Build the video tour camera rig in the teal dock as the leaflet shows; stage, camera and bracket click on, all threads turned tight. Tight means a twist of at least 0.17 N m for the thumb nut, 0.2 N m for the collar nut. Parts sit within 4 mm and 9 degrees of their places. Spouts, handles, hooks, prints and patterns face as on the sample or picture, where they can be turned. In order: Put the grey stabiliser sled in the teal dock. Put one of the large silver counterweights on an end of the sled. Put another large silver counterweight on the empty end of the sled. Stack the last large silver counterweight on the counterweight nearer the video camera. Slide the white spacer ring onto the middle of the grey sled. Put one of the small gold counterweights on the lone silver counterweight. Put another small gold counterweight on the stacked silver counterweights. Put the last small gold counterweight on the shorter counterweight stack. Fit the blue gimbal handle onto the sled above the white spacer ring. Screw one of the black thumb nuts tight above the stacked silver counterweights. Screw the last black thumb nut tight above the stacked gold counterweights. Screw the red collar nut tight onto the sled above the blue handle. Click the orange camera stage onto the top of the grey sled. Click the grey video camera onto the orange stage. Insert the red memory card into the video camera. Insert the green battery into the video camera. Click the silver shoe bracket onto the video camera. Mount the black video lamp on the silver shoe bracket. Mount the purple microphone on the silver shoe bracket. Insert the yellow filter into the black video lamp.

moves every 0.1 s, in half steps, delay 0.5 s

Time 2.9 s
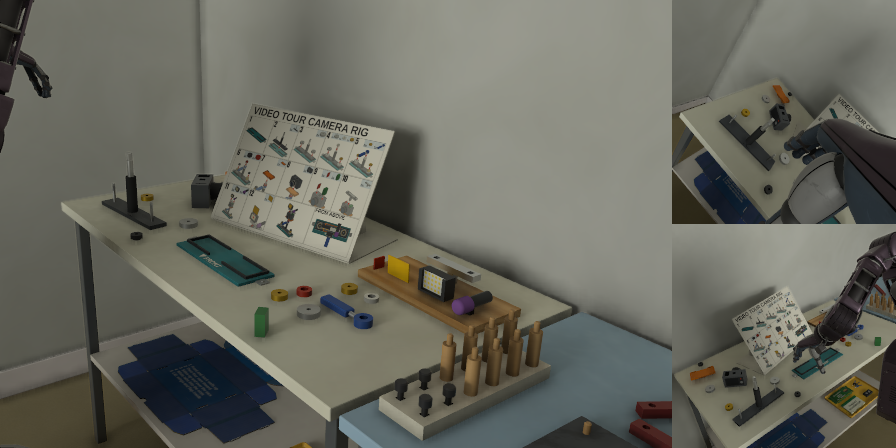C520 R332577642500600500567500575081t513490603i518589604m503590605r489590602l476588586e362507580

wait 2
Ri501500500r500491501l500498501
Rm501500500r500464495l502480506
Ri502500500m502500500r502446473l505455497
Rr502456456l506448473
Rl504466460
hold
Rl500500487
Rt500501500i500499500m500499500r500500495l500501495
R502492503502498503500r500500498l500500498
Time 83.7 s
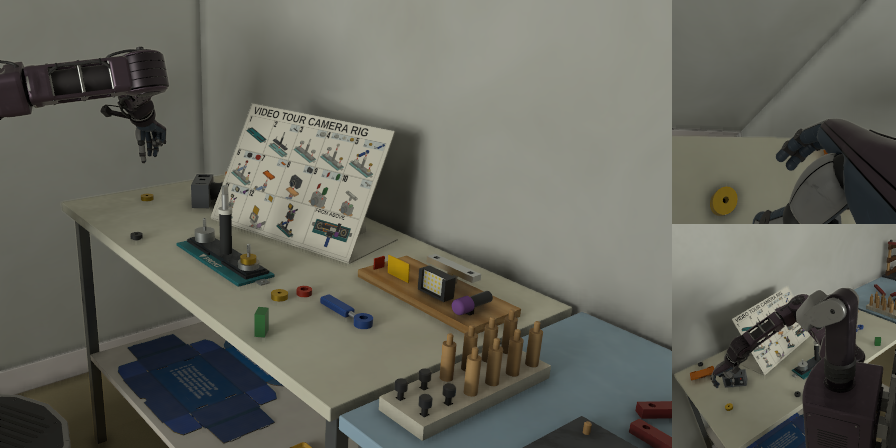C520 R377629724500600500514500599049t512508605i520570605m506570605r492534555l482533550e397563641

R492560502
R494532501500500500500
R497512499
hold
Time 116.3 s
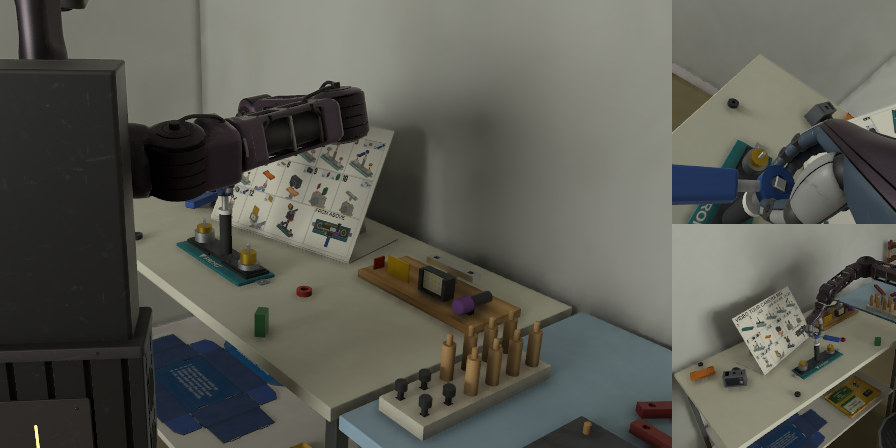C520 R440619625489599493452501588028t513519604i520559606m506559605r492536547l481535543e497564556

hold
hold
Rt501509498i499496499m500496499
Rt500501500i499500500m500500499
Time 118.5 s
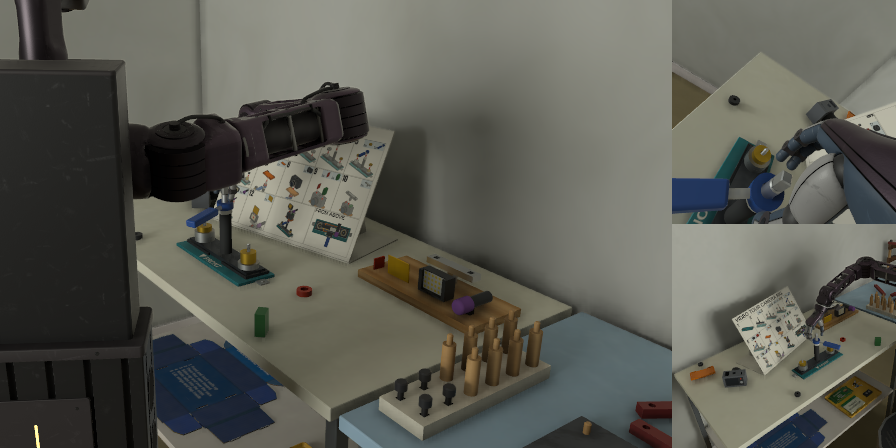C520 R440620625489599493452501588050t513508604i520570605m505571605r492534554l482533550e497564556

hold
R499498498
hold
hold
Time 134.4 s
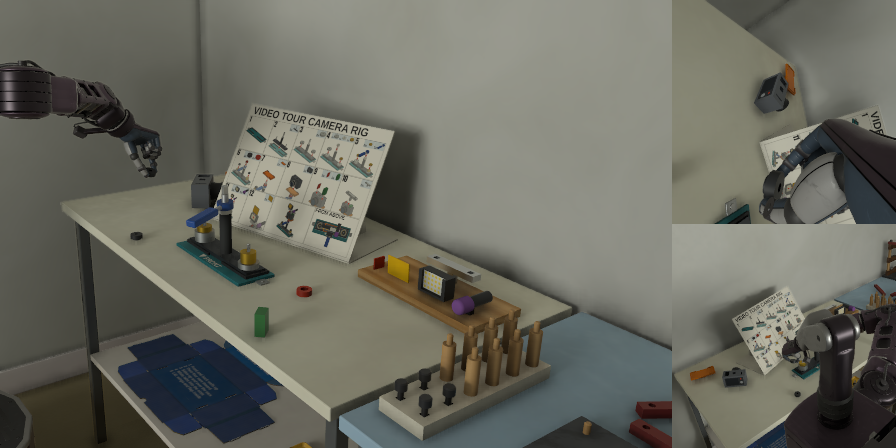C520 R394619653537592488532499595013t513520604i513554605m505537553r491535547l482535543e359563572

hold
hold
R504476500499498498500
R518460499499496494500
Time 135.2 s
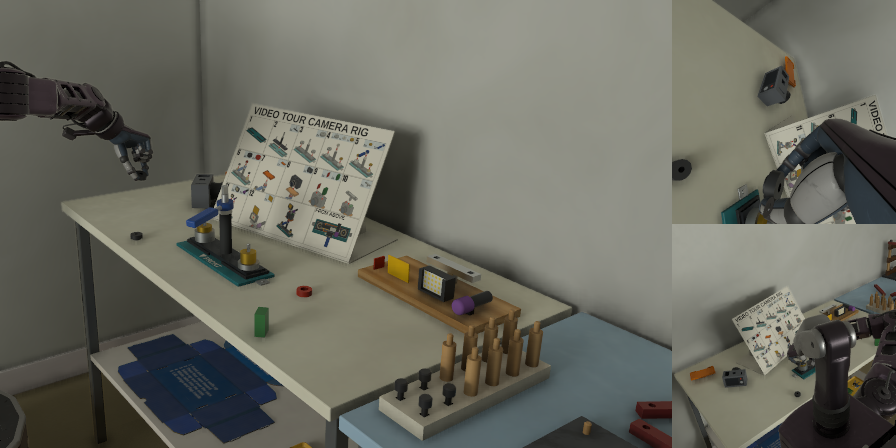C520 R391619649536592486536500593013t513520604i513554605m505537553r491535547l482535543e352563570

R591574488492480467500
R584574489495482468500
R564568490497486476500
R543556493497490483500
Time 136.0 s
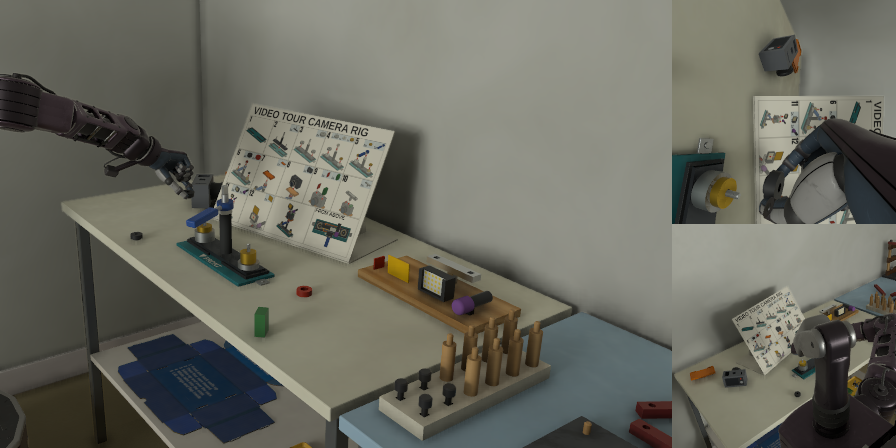C520 R419630645564576489518500598013t513520604i513554605m505537553r491535547l482535543e356569575

hold
R500508500
R501516502
R501518502
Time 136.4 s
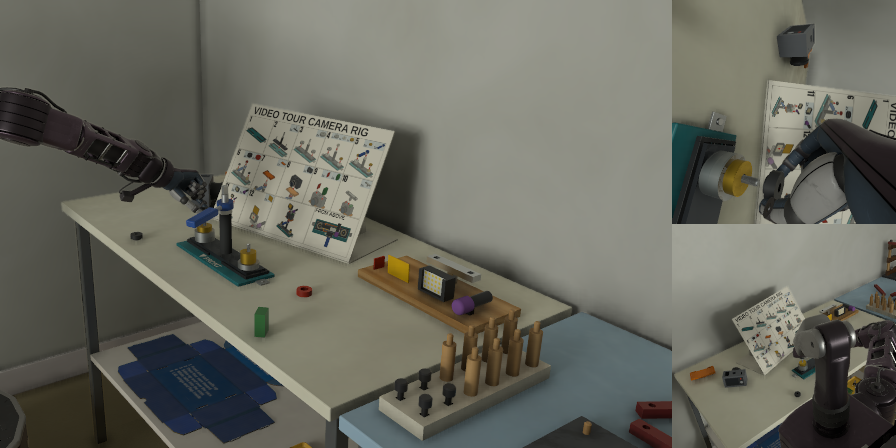C520 R425637644570571491513500599013t513520604i513554605m505537553r491535547l482535543e357575578

R498518501
R498516501
R498516501
R498510501
hold
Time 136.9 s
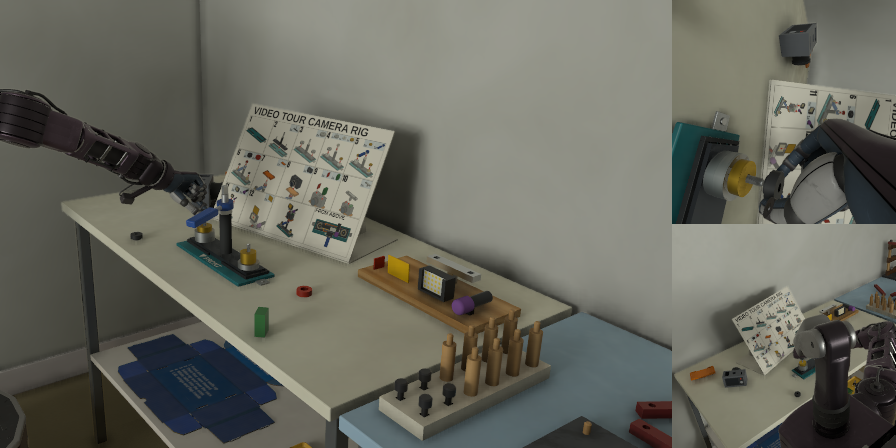C520 R425639644570571491513500599013t513520604i513554605m505537553r491535547l482535543e357576578

Rt500516496i502486496r500501499
hold
R498500501500498500500
hold
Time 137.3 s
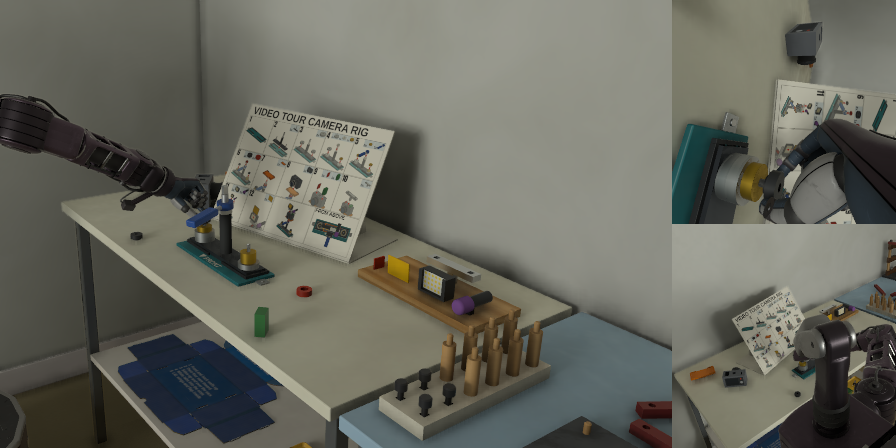C520 R426643644570571491513500599013t513520604i513554605m505537553r491535547l482535543e357578579

hold
hold
R498498501500506500500t502516496
R499498503500516500500
R500500504500540500500
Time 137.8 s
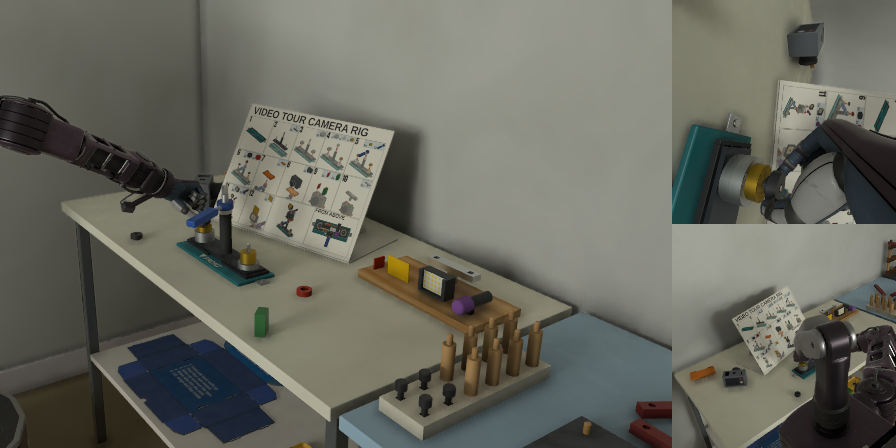C520 R425643644570571491513500599013t512520604i513555606m505537553r491536547l482535542e357579579

R502500508499562498500
R503500510499582498500e518522569
R505500509499590498500e521518593
R507498508500588500500e518512604
R506500506500582500500e512504605
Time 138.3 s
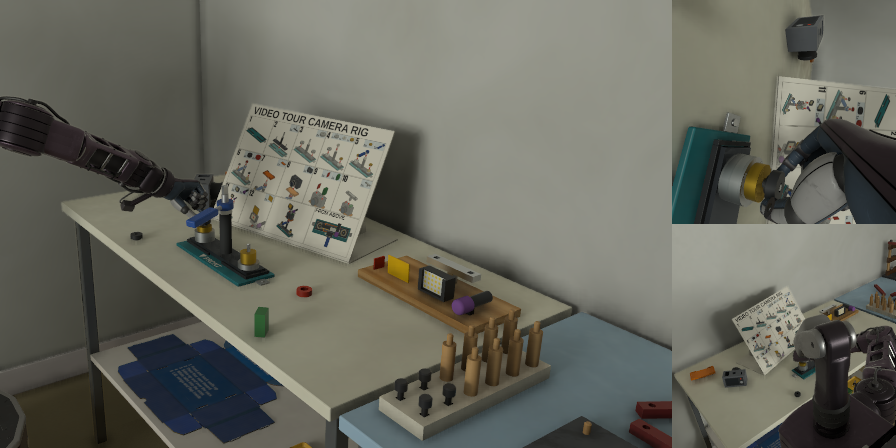C520 R425643644569571486520500598013t512521604i512555606m505537553r491536547l482535542e357579579

R504500502499566498500e506496592
R501498502499548498500t502512497i502489497e502492573
R500498500500526500500t501504499i501496499
R498498501500510500500t500499500i500501500
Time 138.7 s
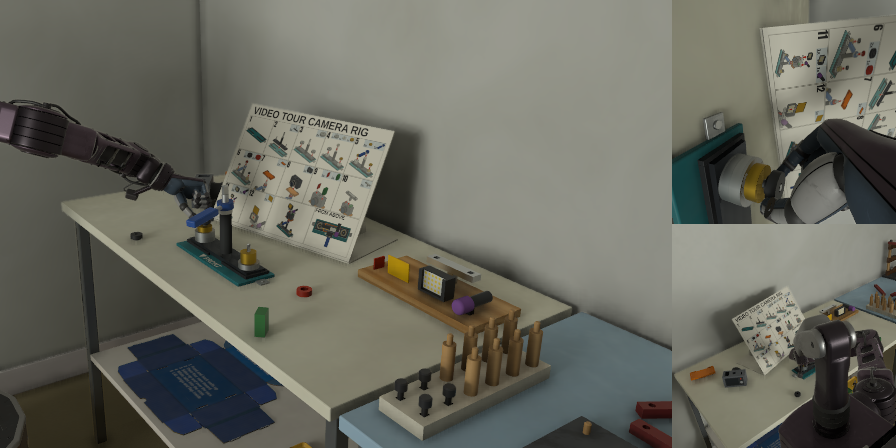C520 R426643645552571452568500573013t512521604i512555606m505537553r491536547l482535542e360583590

Rt500497500i500503500
Rt500495500i500504500
Rt500490500i500511499m500499504r500499503l500499503
Rt501495500i500509499m500499506
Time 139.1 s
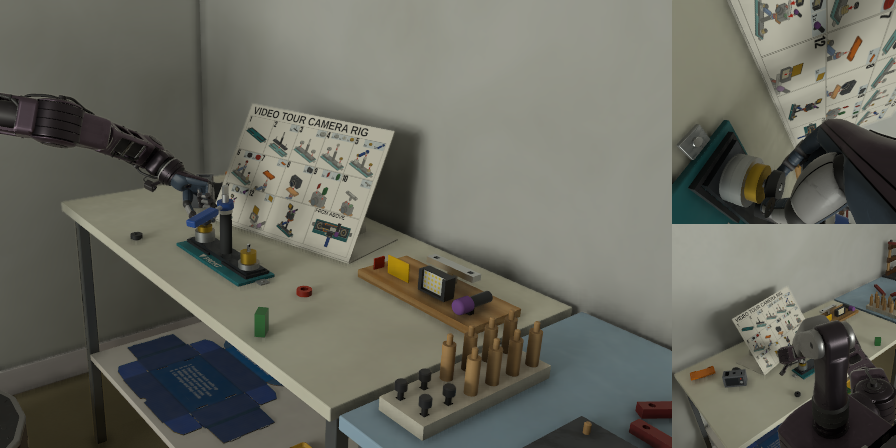C520 R426643645529571435592500540013t512521604i513555606m505537553r491536547l482535542e362583608

Ri500505500m500499506r500498506l500498505
Rm500500505r500499503l500499502
Rm500500504
R497496499r500500502l501500501
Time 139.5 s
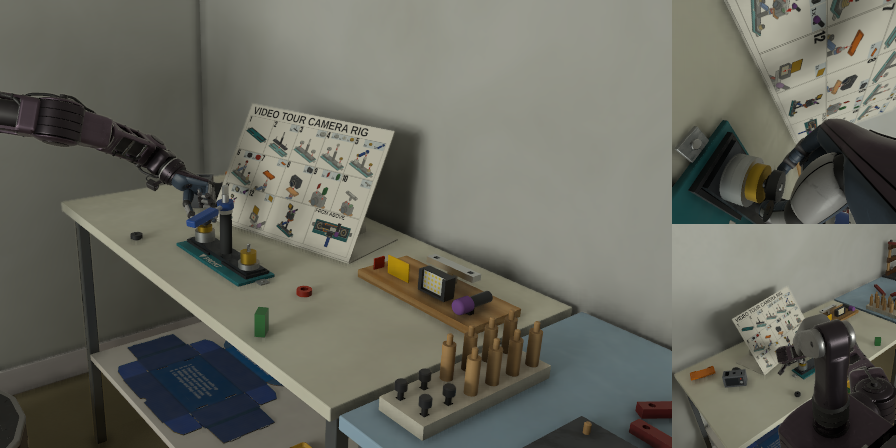C520 R426643645527571435592500538019t512517604i513559606m505537553r491536547l482535542e362583610

R497488499
R498478501e503480501
R498470501r500500502l500500501e503474498
R498470501l500500501e502474496
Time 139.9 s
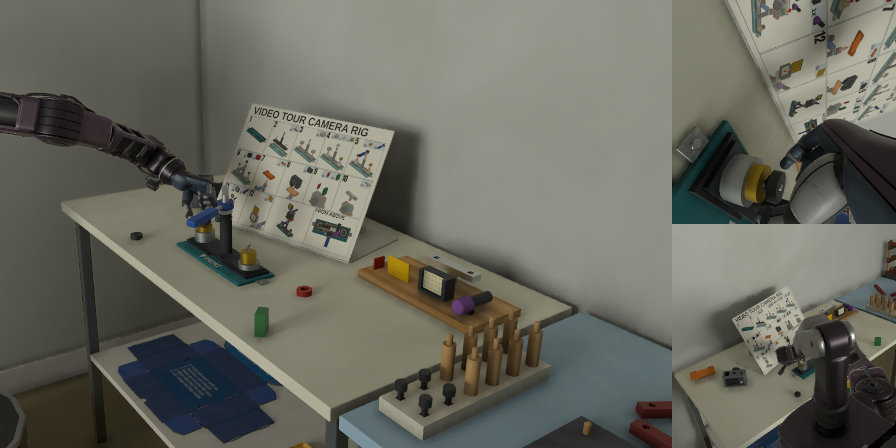C520 R426643645527571435592500538026t513513604i512566606m505536560r492534552l482533547e362583610

R497480499l500500501e502482499
Rr500500501l500500501e501490502
Rl500500501
hold
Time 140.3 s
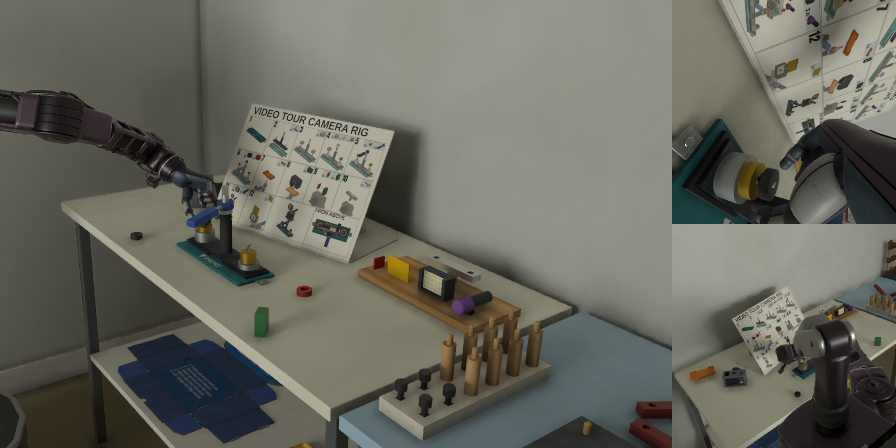C520 R426641644527571435592500538026t513513604i513566606m505536562r492534554l482533548e362582610

hold
Ri500501500m500500501
Rt500495501i501507501m499501510
Rt500486501i504515501m499511529
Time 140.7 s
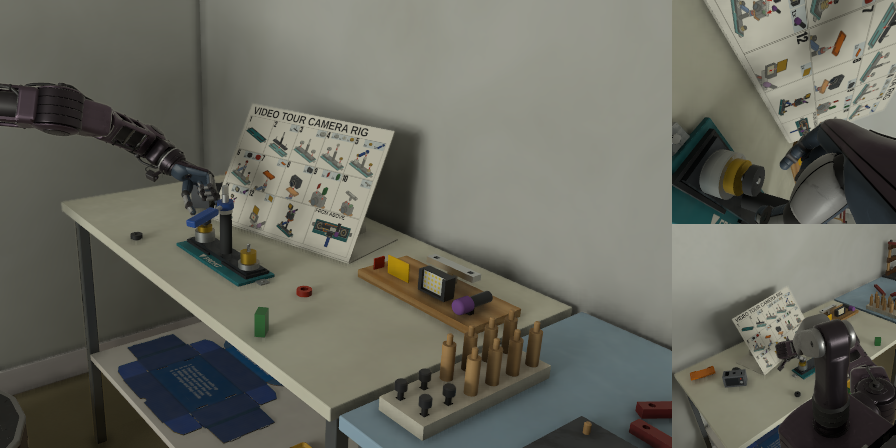C520 R426638644527571435592500538026t513513604i513566606m505536562r492534555l482533549e362578610

Rt500480500i505519499m499537540
Rt500482498i505516498m500549532
Ri504509498m501539515
Rm501524502
hold
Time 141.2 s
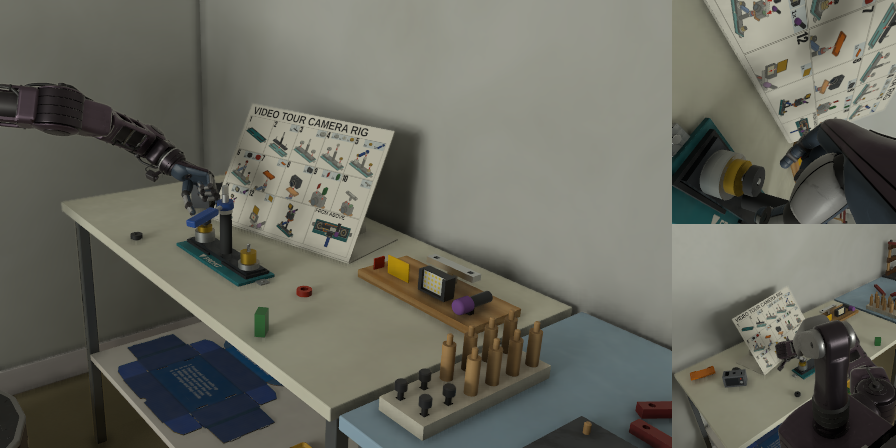C520 R426638644527571435592500538030t513510605i513570606m505536568r492534556l482533550e362578610

hold
R489482502503498501500t500501500i500499500m500500499
R479466503505496501500t500503501i500497501m500496500e503466482
R468468505509496504500t500508502m500497500
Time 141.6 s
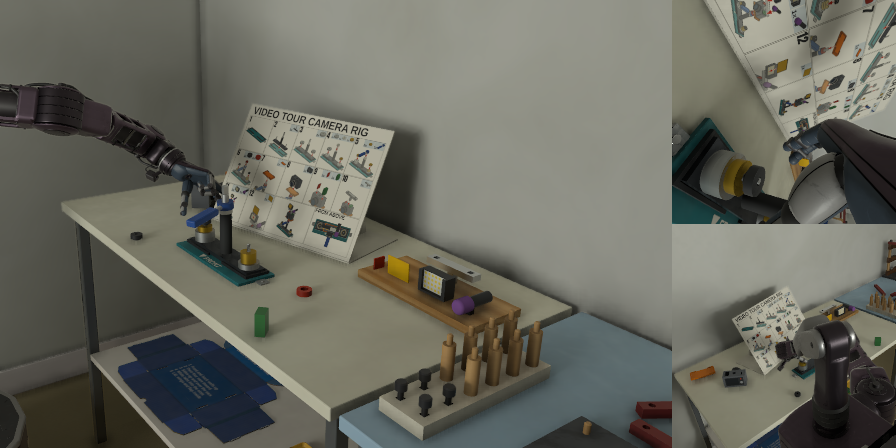C520 R426638644527571435592500538081t513491604i519588605m505583606r492534556l482533550e362578610

R459482506510496505500t500505501i500495500m500495500
R456494508511494507500t500506502i500497501m500498501
R456496508513494506500t500503500i500497500m500496500e498474478
R453498507513494506500i500499500m500498500
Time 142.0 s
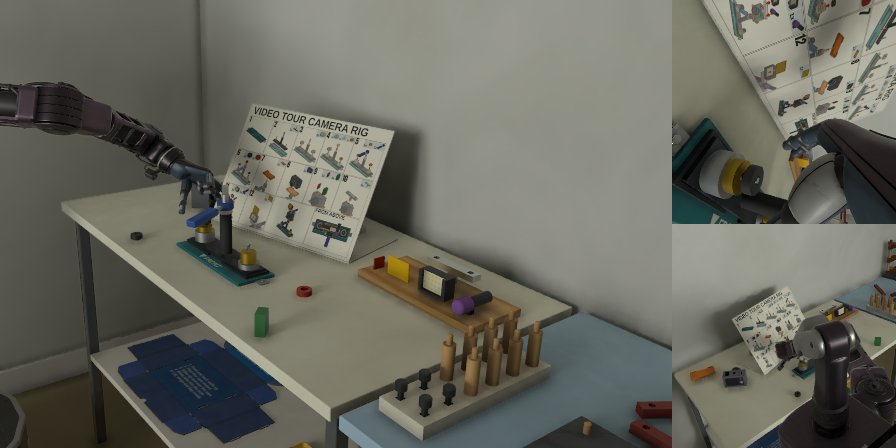C520 R425636645528571436592500539081t513491603i520588605m505589605r492534556l482533550e362577609

R453498507513494506500t500506501i500497501m500496500r500500498l501500499
R454500509511494507500t500502499i500497499m500495500r500501500l501500500
R456500508511494507500r500500501
R454500509511494507500i500494499m500495500r500500501l500500501
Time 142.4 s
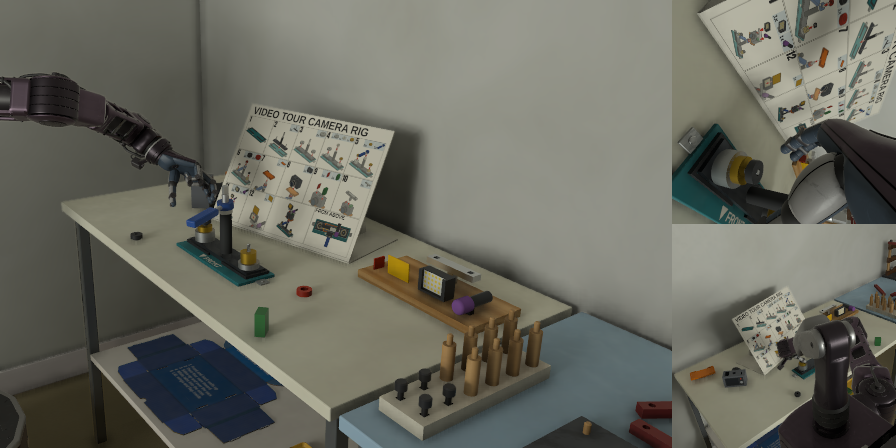C520 R418633646527577442590500543075t513497605i520584606m505584606r492534556l482533550e363572604

R455500506511494507500t500503500m500495500
R453500507511494507500t500505500i501495500m500495500
R456502508511494507500t500504500i500499500m500499500
R456504508511494507500t500508500i500496500m500497500r500500498l500500499
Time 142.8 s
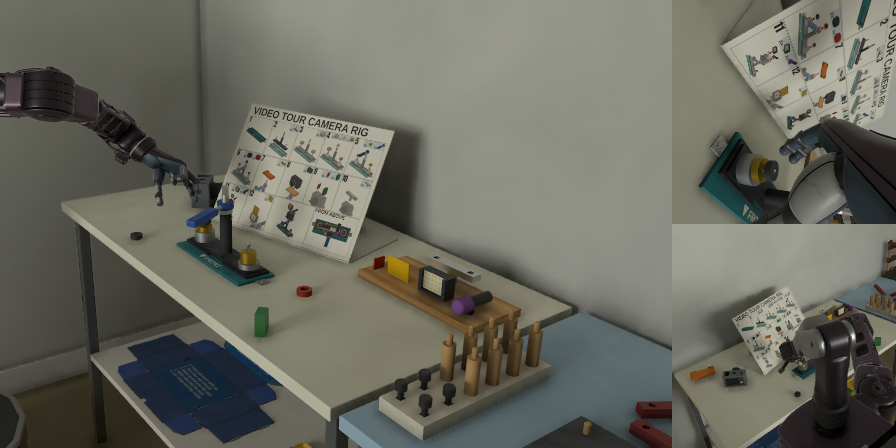C520 R409633648526583450589500547065t513502605i519579606m505579605r492534555l482533549e362568599

R456508508512494509500t500504500i500495500m500495500r500500499l500499500
R459514509511494507500t500504500r500500501l500500501
R465518507509494507500t500499500i500499500m500499500r500500501l500500501
R479514503505496504500t500505500i500498500m500498500l500501500
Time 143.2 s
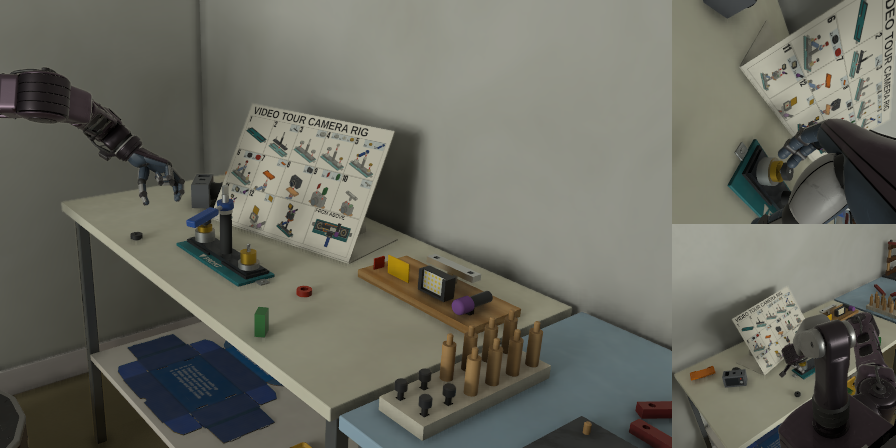C520 R400634650525587458586500550057t513504605i520574605m505574605r492534556l482533550e362568595

R491506501t500502500i500498500
Rt500505500i500497500m500497500r500500499
Rt500499500i500499500m500499500r500500499
Rr499500500l500499500
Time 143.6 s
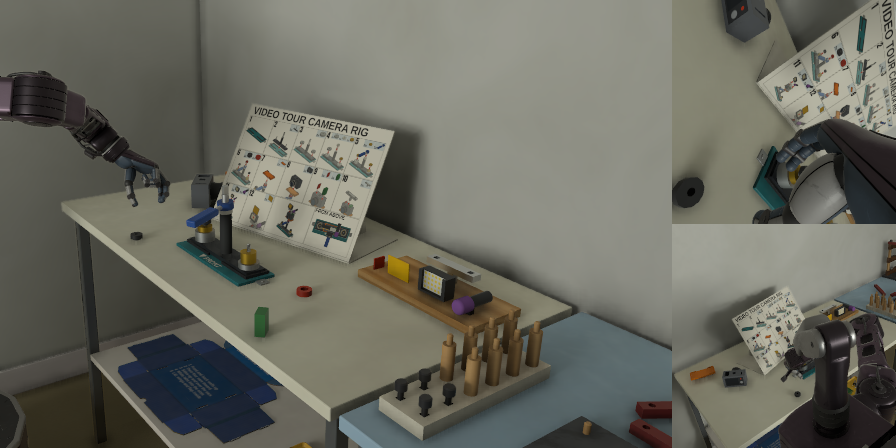C520 R392636652522591466584500554048t513509605i520570605m505569605r492534555l482533550e361569591

R498496501r500500501
R498488501e500486500
R498476501e500474500
R497462502e500462500
R497452502e501454497
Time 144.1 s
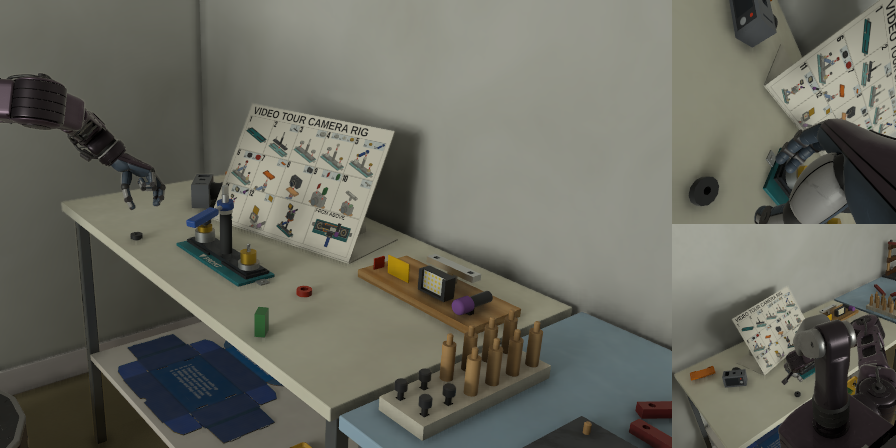C520 R391638652521592468584500555043t513512605i520567605m505567606r492534555l482533550e361570590

R498442501e500448496
R498440501e500446496
R498442501e500446496
R498448501e501450497
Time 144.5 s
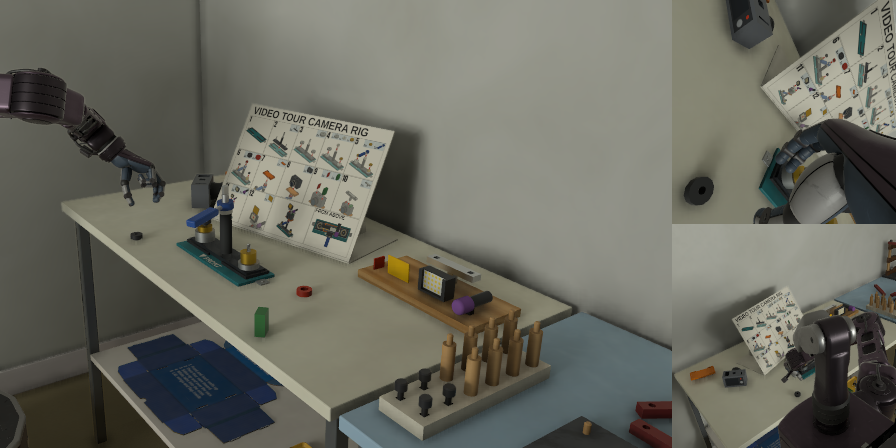C520 R391635652521592468584500555044t513511605i520568605m505567606r492534556l482532550e361568590

R497450499e501450497
R497450499e501450497
R498450501e500450500
R498452501e500452500
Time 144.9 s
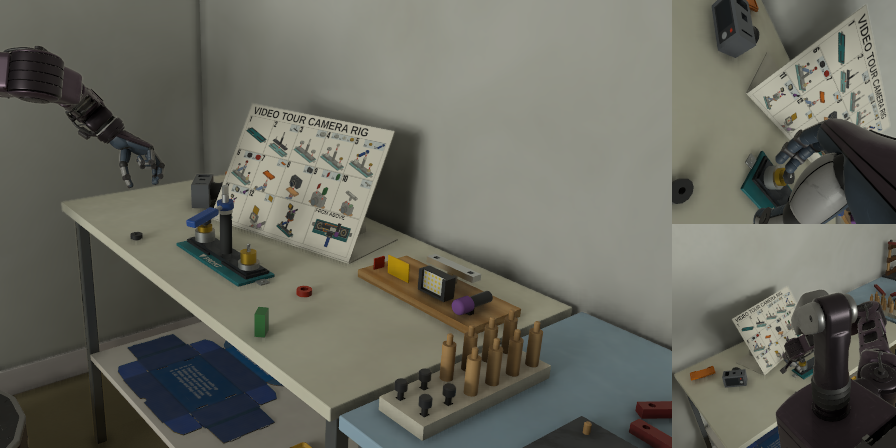C520 R391623652521592468584500555044t513511605i520568605m505567606r492534556l482532550e361558590

R498452501e501452497
R498448501e500450496
R498448501e501450497
R497450499e501450497
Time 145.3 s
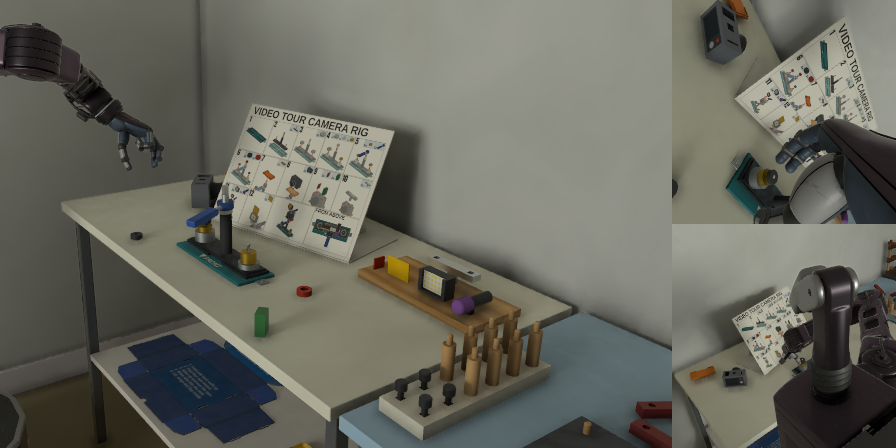C520 R391614652521592468584500555044t513511605i520568605m505567606r492534556l482532550e361548590

R497452499e501450497
R497454502e500452500
R497460502e500460500
R498472501e501468502
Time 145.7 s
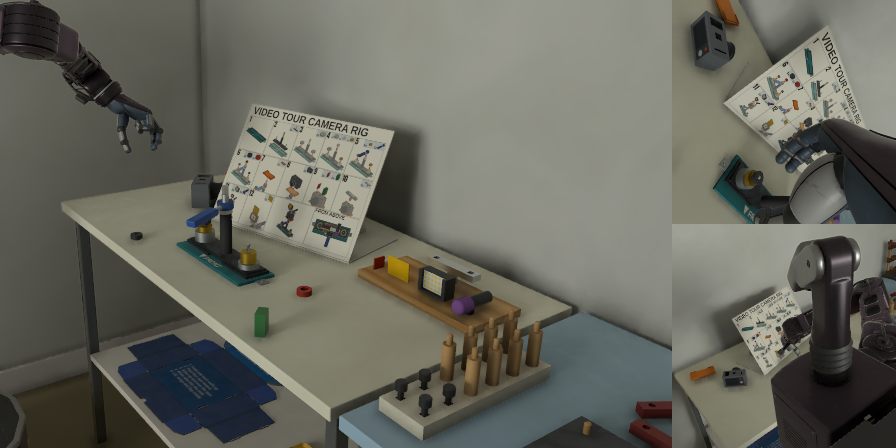C520 R391604652521592468584500555044t513511605i520568605m505567605r492534556l482532550e361538590

hold
hold
hold
hold
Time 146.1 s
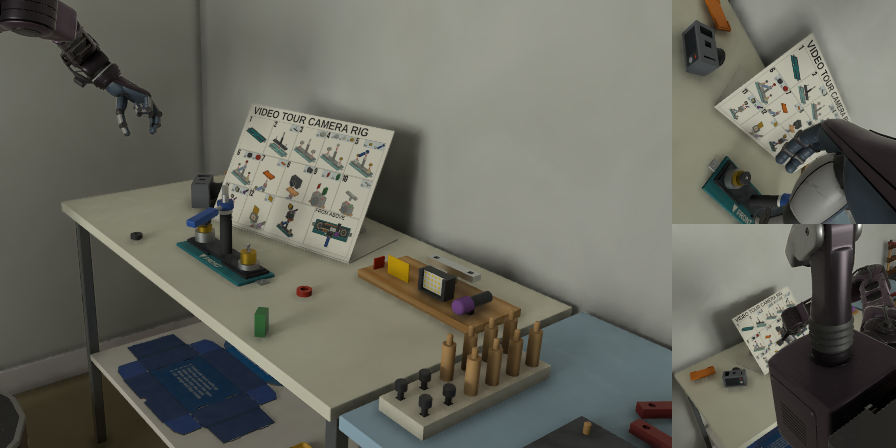C520 R391595652521592468584500555044t513511605i520568605m505567606r492534556l482532550e361528590

hold
hold
B502494501
B507483502
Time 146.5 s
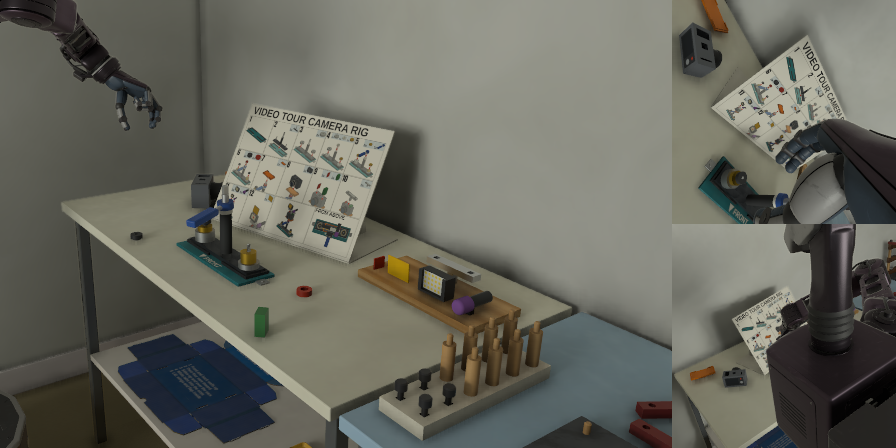C520 R391593652521592468584500555044t513511605i520568605m505567606r492534556l482532550e361524591

B512471504
B516461505
B519454506
B521449506
B521449506
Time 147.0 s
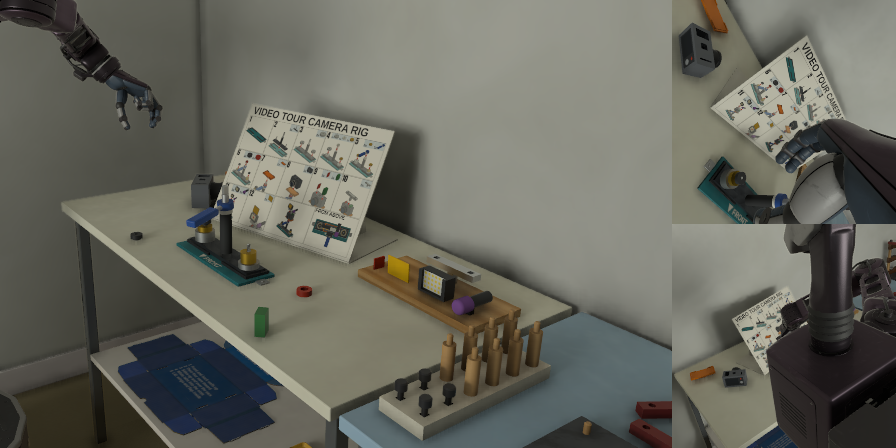C520 R391592652521592467584500555044t513511605i520568605m505567606r492534556l482532550e362524590

B519452506
R493496504 B517458506
B514466505
B509478503
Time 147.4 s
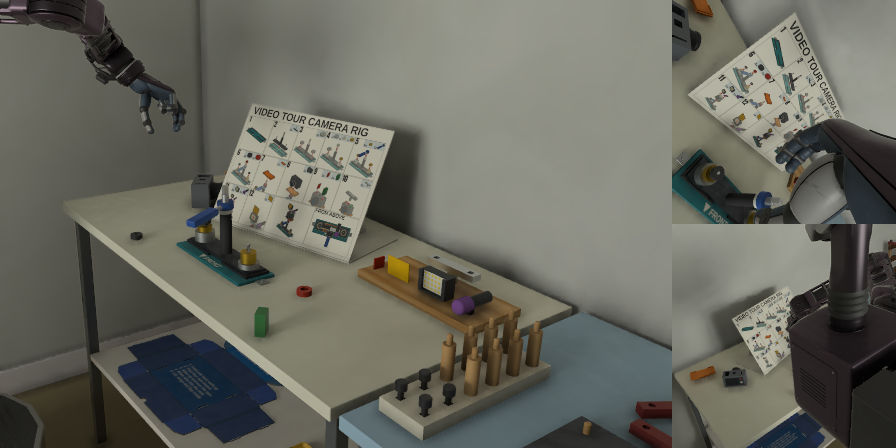C520 R408592643522592468583500556044t513511605i520568605m505567606r492534556l482532550e377524583

B504490501
hold
hold
hold
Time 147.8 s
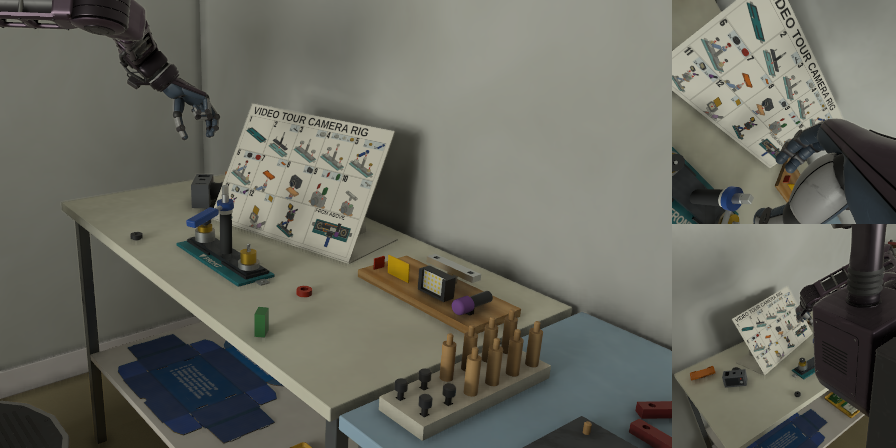C520 R426593634522592469582500558044t513511605i520568605m505567606r492534556l482532550e397524573

hold
hold
hold
hold
